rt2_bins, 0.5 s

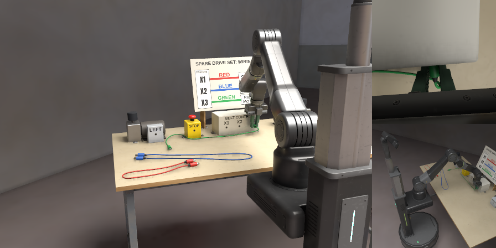R 703 -169 50, 19 0 -98, -2 -100 0, 15. Base. Camera -822 598 509, 94 -24 -26, -25 -97 -3

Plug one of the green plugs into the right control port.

0 136 128 128 128 128 128 255 128 128 128
